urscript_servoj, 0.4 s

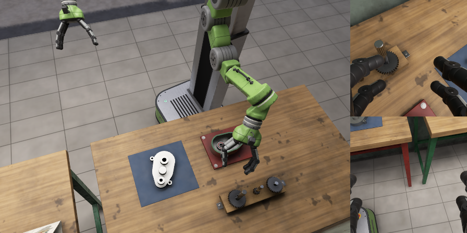R joints 6 2 81 27 86 -117 64, 608 -66 234, 21 71 -67, 95 -32 -4, 126, tips 18 -74 147, 18 74 147, -18 74 147, -18 -74 147. L joints 76 -21 69 70 54 -97 92, 301 675 173, 53 45 -72, 68 -73 4, 62, tips 18 39 147, 18 -39 147, -18 -39 147, -18 39 147. Torso joints 740. Base. Camera 672 824 1019, -28 -43 -86, -87 48 5
servoj([0.0986, 0.0378, 1.4117, 0.4680, 1.5086, -2.0496, 1.1242]) # right
rq_move(0) # right
set_thumb([0.018, -0.074, 0.147]) # right
set_index([0.018, 0.074, 0.147]) # right
set_middle([-0.018, 0.074, 0.147]) # right
set_ring([-0.018, -0.074, 0.147]) # right
servoj([1.3322, -0.3699, 1.2029, 1.2277, 0.9370, -1.6928, 1.6006]) # left
rq_move(131) # left
set_thumb([0.018, 0.039, 0.147]) # left
set_index([0.018, -0.039, 0.147]) # left
set_middle([-0.018, -0.039, 0.147]) # left
set_ring([-0.018, 0.039, 0.147]) # left
set_torso([0.740])
set_base([0.000, 0.000, 0.0000])

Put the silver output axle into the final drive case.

servoj([1.2969, -0.2530, 1.1165, 1.1723, 0.6933, -1.4619, 1.6707]) # left
rq_move(129) # left
set_base([0.000, 0.000, -0.0002])
